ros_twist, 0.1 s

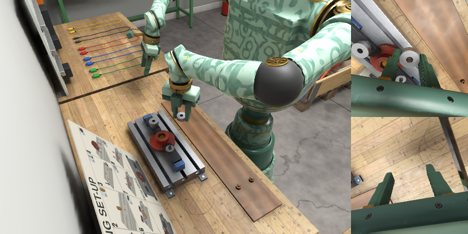R 392 -321 128, 30 -7 -95, -22 -98 0, 59. L 408 29 132, -1 -1 -100, -61 79 0, 33. Base. Camera 694 545 688, -33 -65 -69, -88 48 -3

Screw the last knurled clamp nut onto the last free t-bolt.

right_twist: {linear: {x: 0.000, y: 0.000, z: 0.000}, angular: {x: 0.00, y: 0.00, z: 0.00}}
right_gripper: {position: 0.059}
left_twist: {linear: {x: 0.146, y: 0.122, z: -0.005}, angular: {x: 0.07, y: 0.03, z: 0.66}}
left_gripper: {position: 0.023}
cmd_vel: {linear: {x: 0.000, y: 0.000}, angular: {z: 0.00}}
